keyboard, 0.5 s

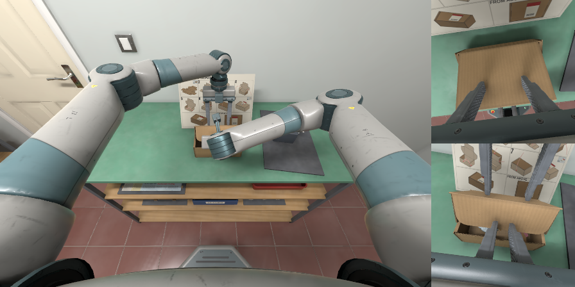R 14 528 466, -1 70 71, 100 0 1, 24. L 13 496 546, 0 99 -12, 100 0 2, 80. Base. Head 0 50. Camera 666, 0 77 64, 100 0 0

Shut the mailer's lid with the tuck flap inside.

R> f24 s5 L> f25 s18 i1
